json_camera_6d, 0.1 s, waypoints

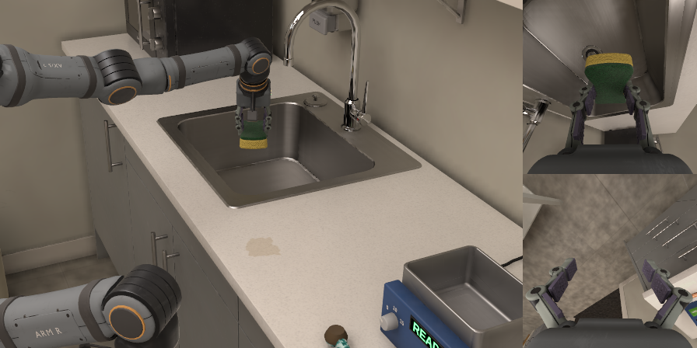R -126 339 934, -1 89 46, 35 -43 83, 106. L -19 -109 1889, -1 65 76, -100 -1 -1, 45. Camera 1772, 0 -89 -46
{"right": {"position": [-0.126, 0.339, 0.934], "rotation": [-0.937, -0.166, 0.307, 0.349, -0.432, 0.831], "gripper": 0.106}, "left": {"position": [-0.019, -0.109, 1.889], "rotation": [0.001, 0.760, -0.650, -1.000, -0.005, -0.007], "gripper": 0.045}}

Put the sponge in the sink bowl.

{"right": {"position": [-0.126, 0.354, 0.942], "rotation": [-0.937, -0.166, 0.308, 0.350, -0.433, 0.831], "gripper": 0.106}, "left": {"position": [-0.019, -0.095, 1.897], "rotation": [0.001, 0.760, -0.650, -1.000, -0.005, -0.007], "gripper": 0.044}}
